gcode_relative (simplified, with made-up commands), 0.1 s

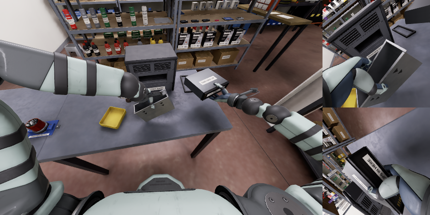R 566 -300 182, 85 44 29, 24 16 -96, 47, tips 13 25 103, 25 85 105, 4 85 105, -11 85 103. L 483 28 151, -3 -28 -96, -98 -18 9, 48, tips 13 -12 104, 18 -72 105, 3 -73 105, -11 -74 102. Base. Camera 131 -5 568, 61 -2 -79, -4 -100 0

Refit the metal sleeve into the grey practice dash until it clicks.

T1 G91 G1 X0.0 Y-0.4 Z-0.1 A0.0 B0.0 C0.0 S31.9
T2 G91 G1 X4.1 Y0.5 Z5.9 A-6.0 B-0.3 C2.2 S33.8
